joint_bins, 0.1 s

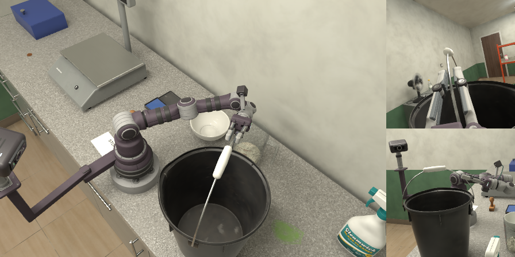R joints -70 86 -109 29 -47 104 119, 287 144 1254, 42 -83 38, -90 -44 3, 10. Camera 606 -292 1891, -48 45 -75, 67 74 1

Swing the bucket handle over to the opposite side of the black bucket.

128 118 140 125 131 130 126 28
